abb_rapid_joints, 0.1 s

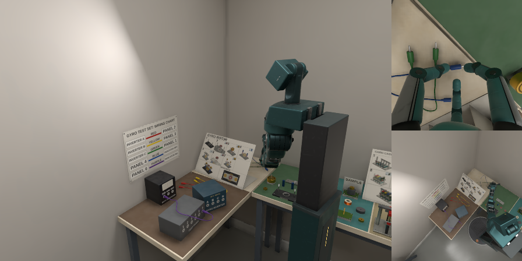R joints 53 43 63 -9 -66 -166, 421 -481 44, 0 0 -100, -40 92 0, 34, tips 0 -25 152, 22 13 153, -22 13 153. Torso joints 632. Base. Camera -456 961 867, 72 -62 -31, -67 -75 -4
MoveAbsJ [53.1,42.9,62.6,-9.2,-66.3,-166.1], vmax, fine, tool0;
g_MoveTo 34.4;
Set_thumb [0.0,-25.4,152.3];
Set_index [22.2,12.8,152.5];
Set_middle [-22.0,12.7,152.8];
Set_torso [632.1];
Set_base [0.0,0.0,0.0];

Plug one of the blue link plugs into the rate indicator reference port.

MoveAbsJ [53.2,42.8,61.8,-8.5,-65.3,-167.1], vmax, fine, tool0;
g_MoveTo 35.2;
Set_thumb [0.0,-25.8,152.6];
Set_index [23.2,13.2,152.7];
Set_middle [-22.5,12.7,152.3];
Set_base [0.1,0.0,0.0];
